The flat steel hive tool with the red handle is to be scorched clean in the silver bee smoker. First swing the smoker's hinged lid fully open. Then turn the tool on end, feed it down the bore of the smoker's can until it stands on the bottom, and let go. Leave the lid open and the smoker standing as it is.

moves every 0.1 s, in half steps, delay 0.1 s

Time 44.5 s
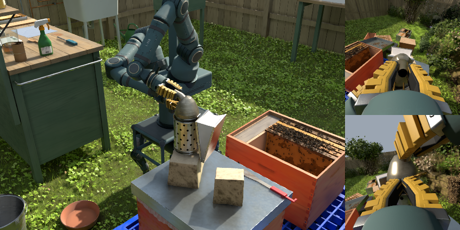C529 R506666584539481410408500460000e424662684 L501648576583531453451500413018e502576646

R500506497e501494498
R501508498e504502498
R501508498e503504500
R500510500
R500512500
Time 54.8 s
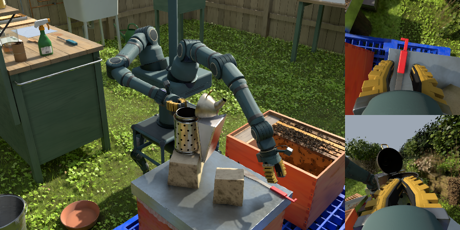C529 R506667584539479410408499460000e425662683 L600721533531588465426500433036e553636616

hold
hold
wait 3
L500502497
hold
hold
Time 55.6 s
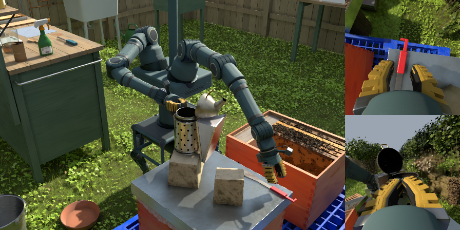C529 R506667584539479410408499460000e425662683 L600721533531588465426500433036e553637616

hold
L505520493500502500500
L509538487
L509548487
L506544492500502500500
L501538496
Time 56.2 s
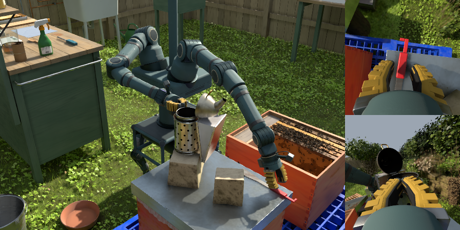C529 R506667584539479410408499460000e425662683 L601729531531588465425500434036e555649616

L501528498
L501516498
hold
L498502499
L498502499500500500477
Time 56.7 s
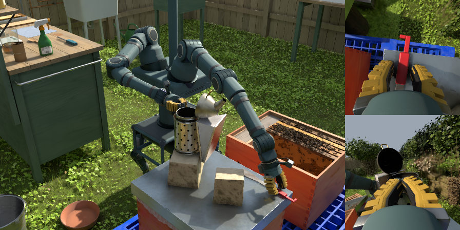C529 R506667584539479410408499460000e425662683 L602734530531588465425500434036e555654617

hold
hold
hold
hold
hold
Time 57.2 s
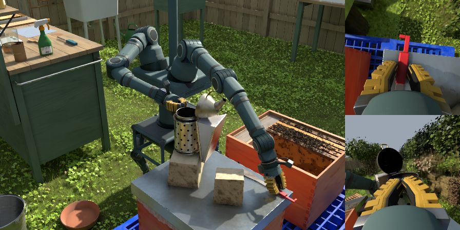C529 R506667584539479410408499460000e425662683 L602734530531588465425500434021e555654617

L498502499
L493502507500500500493
L482502519
L473502532500500500504
L466502542
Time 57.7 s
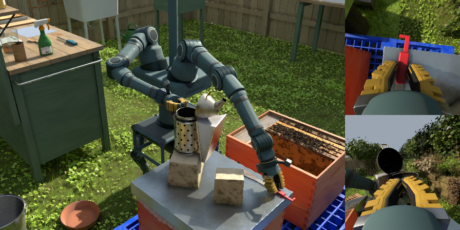C529 R506667584539479410408499460000e425662683 L599734533531588464425499434021e553644616

L461502546
L461502546
L464502541
L468502539
R499516502 L475502529
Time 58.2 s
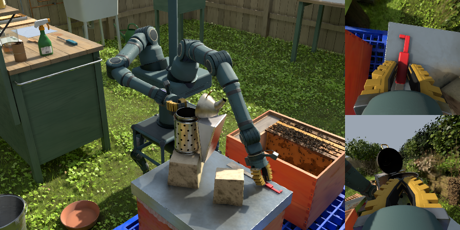C529 R506667584539479410408499460000e425662683 L588734547531588464424499434021e546629615

R499514502 L481502521503500500516
R500512500 L490502510
R500508500 L498502503502500501500
L500496500509500509500
R498504499 L500488497518500515500e536498511
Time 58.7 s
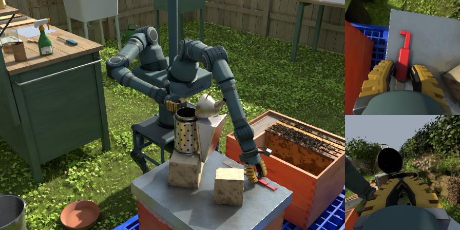C529 R506667584539480410408499460000e425662683 L585734550530589466424500435036e545626616

L502482497525500520500e544504514
R497502500 L500484497527500524500e541516512
L504482498527500524500
R500500500 L503482495527500524500
R500498500 L505486496524500522500
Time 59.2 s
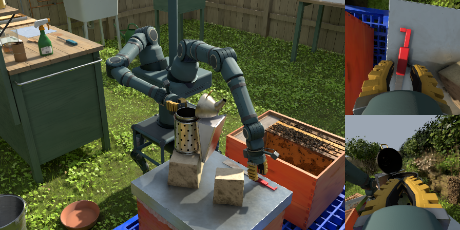C529 R506667584539481410408500460000e425661683 L586729549511599488424500434036e555632618

L504490498519500518500
L503494500512500511500
hold
hold
hold
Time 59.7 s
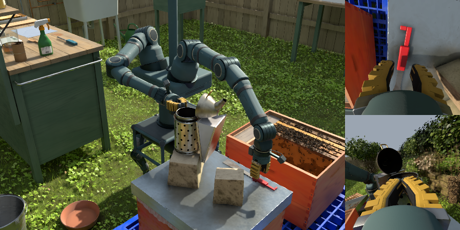C529 R506667584539481410408500460000e425661683 L587727548500600500424500435036e558639618

hold
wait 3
R492500514
R484498530
R465494546500496500500
R445490557500492500500
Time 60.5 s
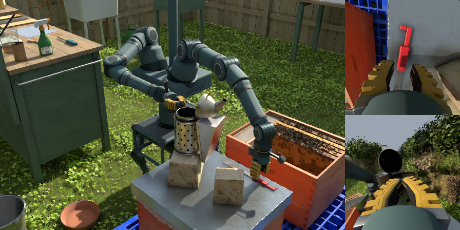C529 R500666591541481411409500458000e418661686 L587727548500600500424500435036e558639618

R423484551500488500500
R411478536502486501500e417492556
R405474524502484501500e424496559 L500500500
R401474519502484501500e430516565
R399472515500484500500e443546567
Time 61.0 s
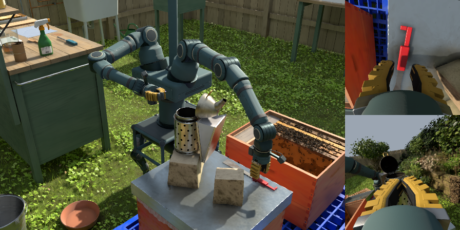C529 R476660600553482417415500447000e396661702 L587727548500600500424500435036e558639618

R404472511500482500500e467588565
R402472507500484503500e496624558
R397476508503486502500e515618545
R398474509502484501500e511568530
R402472507500484500500e493512517
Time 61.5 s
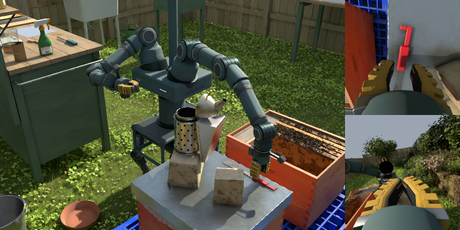C529 R448652602564484425424500435000e393684716 L587727548500600500424500435036e558639618

R404472504500484500500e480476511
R403470503500484500500e479464505 L500502500
R404470504499484502500e487468498 L505512496
R403470503500486503500e491466489 L510524492
R410472500502486501500 L509532491
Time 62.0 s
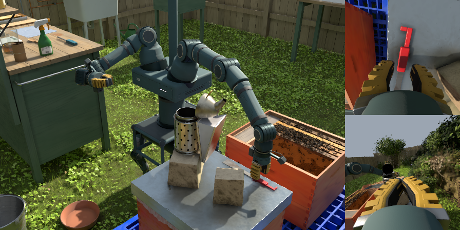C529 R423645603574485434433499426000e389676717 L588729547500600500424500435036e558644618

R421474501502486501500 L503532495
R432480499502490501500 L501526498
R450486499502492501500 L500518500
R474492499 L500510500
hold
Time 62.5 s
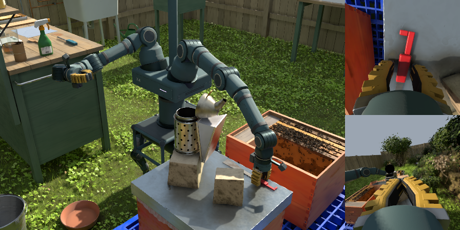C529 R407640603579486441440500420000e389666712 L588735547500600500424500435036e558651618

hold
L500502500500500500490
R500502500 L500502500500500500490
L500502500500500500490
L500502500500500500479
hold
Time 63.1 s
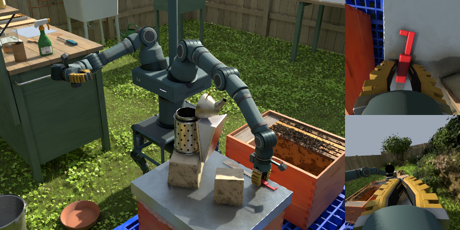C529 R407640603579486441440500420000e389666712 L588735547500600500424500435028e558651618

hold
hold
hold
hold
hold
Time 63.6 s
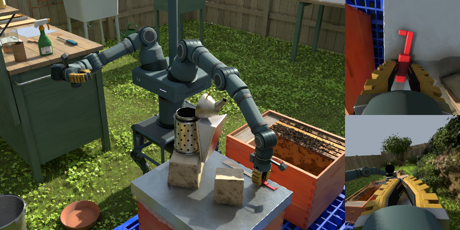C529 R407640603579486441440500420000e389666712 L588735547500600500424500435021e558651618

L500496500
L499486502
L495470504
L493458507
L491458509
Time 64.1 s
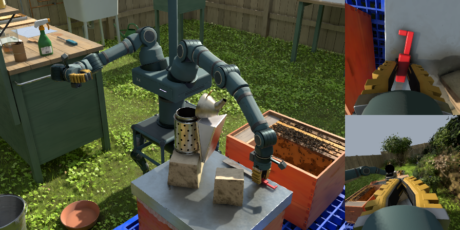C529 R407640603579486441440500420000e389666712 L587729548500600499424500435021e558643618

L491470509
L495484507502500501500
hold
L500498500
L500498500
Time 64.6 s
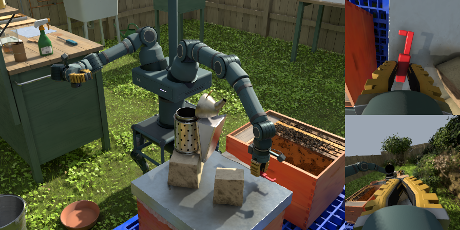C529 R407640603579486441440500420000e389666712 L586725549500600500424500435021e558637618

hold
hold
L500482510498498496500
L499464522495498489500
L499440533490498483500
L494426540488498479500
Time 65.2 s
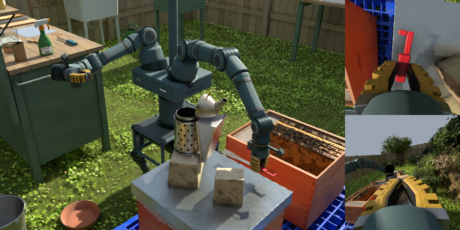C529 R407640603579486441440500420000e389666712 L586716554510599494426503433021e555622620

L492416543487498476500
L486410544486498475500
L481408541486496475500
L479408537487496476500
L474408533486498478500e430418544
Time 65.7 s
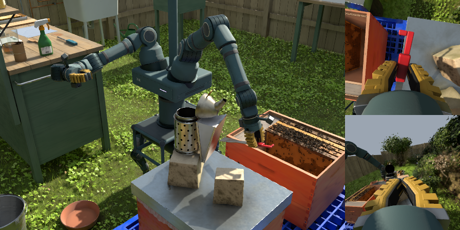C529 R407640603579486441440500420000e389666712 L582691565533592480429510431021e542592631

L473408532486498478500e428426547
L470410528486498478500e442434555
L466410525484498477500e461438563
L462408522484498477500e478440570
L461408521484498477500e489446571
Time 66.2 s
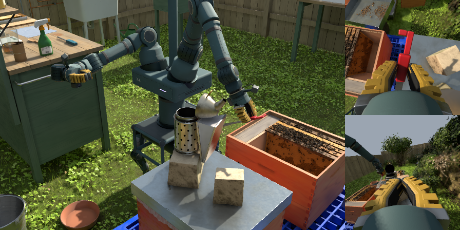C529 R407640603579486441440500420000e389666712 L572666573551580467432514428021e529573648

L460410518483500479500
L457412516483500479500
L452412515483498479500
L449410513483498479500
L447412509482498480500
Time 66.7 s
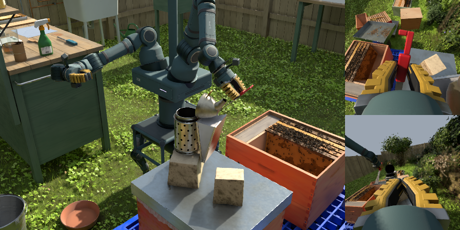C529 R407640603579486441440500420000e389666712 L559642578564563456435514426021e537563667

L445414508481500479500
R500500500 L439414506481500479500
L436418504481498479500
L434422500481498479500
L428424498478498479500
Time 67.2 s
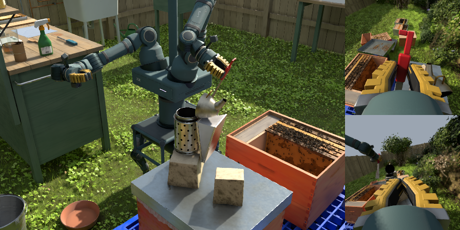C529 R407640603579486441440500420000e389666712 L542620579574540446437512423021e544563672

L423434498477500481500
L419442494476500478500
L412456487473498479500
L408474482473498479500
L413496481475500483500
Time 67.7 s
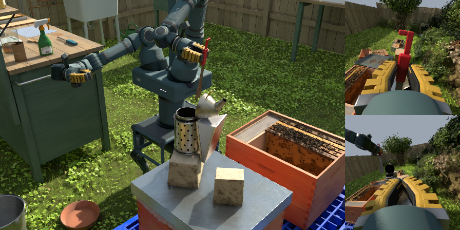C529 R407640603579486441440500420000e389666712 L519608576579511440440505420021e525562667

L431516481480500486500
L451524483485500490500
R500500500 L468524487490500493500
L485514494
hold
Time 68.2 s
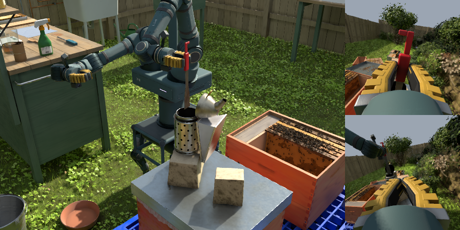C529 R407640603579486441440500420000e389666712 L509613573580500440440501420021e507566661

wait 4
L500498500
hold
hold
hold
L499524502498500499500
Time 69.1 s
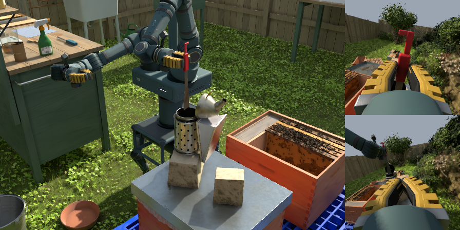C529 R407640603579486441440500420000e389666712 L509614573580500440440500420021e508566661

L498552503497500498500
L492574504496500495500e443526480
L491588506496500495500
L491596506496500495500
L494594505498500496500
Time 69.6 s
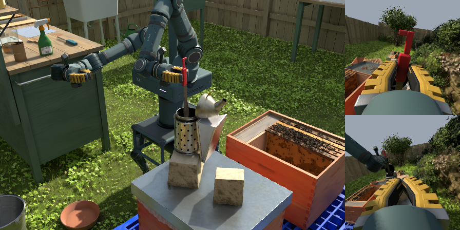C529 R407640603579486441440500420000e389666712 L507634574580494440440500420021e493574654

L493592507498500496500
L493584507498500496500
L494568505498500496500
L496552502500500497500
L496538502
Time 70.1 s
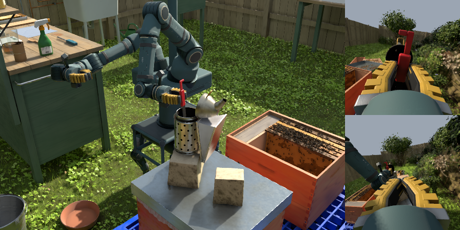C529 R407640603579486441440500420000e389666712 L505656575579490440440501420021e479587646

L498528503498500499500
L499520502
L499516502
hold
hold
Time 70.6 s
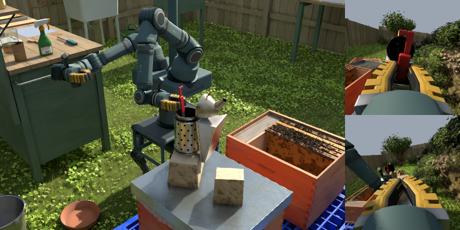C529 R407640604579486441440500420000e389666712 L505660576579489440440500420021e476591644

hold
L501506498503500500525
hold
hold
hold
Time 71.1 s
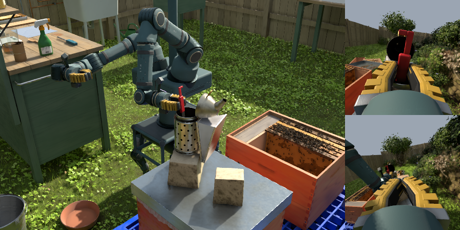C529 R407640603579486441440500420000e389666712 L505660576579489440440501420034e476591644

hold
hold
L494496505
L481492513
L464486526
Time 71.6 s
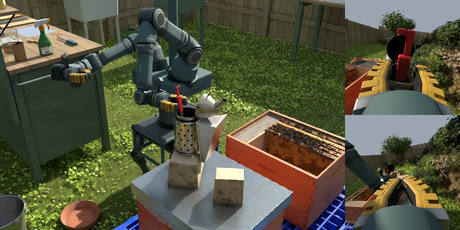C529 R407640603579486441440500420000e389666712 L502659578579489440440501420044e476591645

L452480537
L446478543
L444476541
L451478534
L460482528
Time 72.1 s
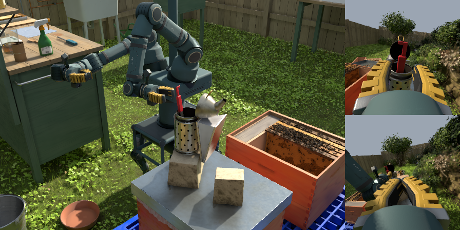C529 R407640603579486441440500420000e389666712 L489654587579489440440501420044e472586653

L475490519
L490496508
hold
hold
R500500500500500500540
R500500500500500500540
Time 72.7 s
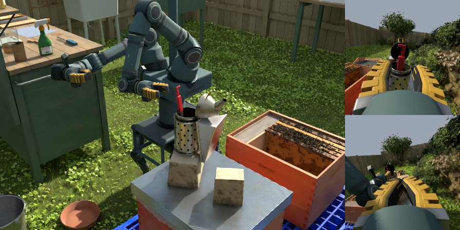C529 R407640603579486441440500420000e389666712 L486652590579489440440501420044e472585655

R500500500500500500540
R500500500500500500540
R500500500500500500540
R500500500500500500540
R500500500500500500529
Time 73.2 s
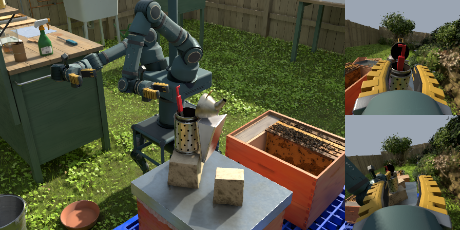C529 R407640603579486441440500420086e389666712 L486652590579489440440501420044e472585655

hold
hold
hold
hold
hold
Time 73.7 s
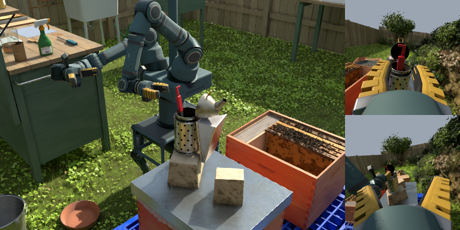C529 R407640603579486441440500420087e389666712 L486652590579489440440501420044e472585655

hold
hold
hold
hold
hold
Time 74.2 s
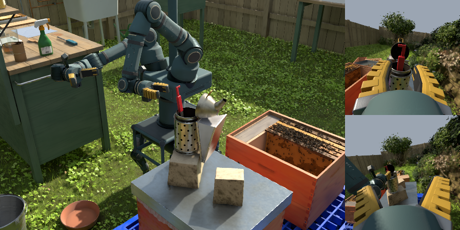C529 R407640603579486441440500420087e389666712 L486652590579489440440501420044e472585655

done
